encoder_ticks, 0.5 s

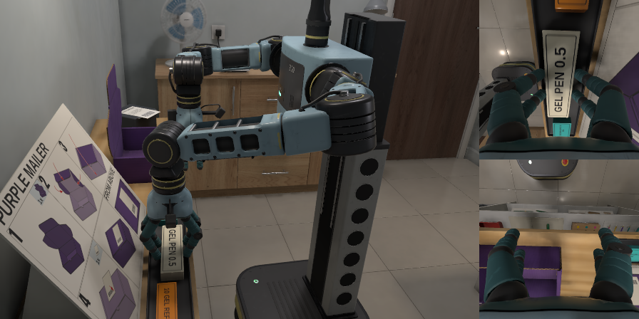R joints 86 2 -81 88 86 -98 -5, 403 80 78, 0 0 -100, 0 100 0, 112, tips 19 -66 131, 19 66 131, -19 66 131, -19 -66 131. L joints 115 70 -124 95 -82 79 20, 471 398 27, -1 0 -100, 100 -4 -1, 40, tips 19 29 131, 19 -28 130, -19 -28 131, -19 28 130. Torso joints 603. Base. Camera 496 1067 535, -20 -88 -43, -98 21 4
3027,2074,1125,3044,3022,927,1987,112,19,-66,131,19,66,131,-19,66,131,-19,-66,131,3356,2839,632,3132,1113,2945,2276,40,19,29,131,19,-28,130,-19,-28,131,-19,28,130,603,0,0,2048

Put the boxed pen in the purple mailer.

3027,2073,1125,3043,3022,927,1987,112,19,-66,131,19,66,131,-19,66,131,-19,-66,131,3345,2827,633,3118,1115,2934,2272,37,19,24,132,19,-24,131,-19,-25,131,-19,24,131,603,0,0,2048
